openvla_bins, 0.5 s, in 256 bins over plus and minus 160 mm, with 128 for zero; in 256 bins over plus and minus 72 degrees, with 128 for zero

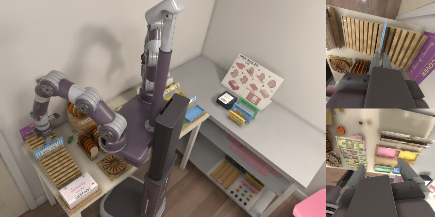R -104 -245 1712, -14 69 71, 43 -60 67, 94. L -639 175 1445, -13 69 71, -69 -57 43, 12. Base. Camera 1434, 13 -69 -71

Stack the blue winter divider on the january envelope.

128 128 128 128 128 128 255 125 136 135 128 128 128 32 128 128 128
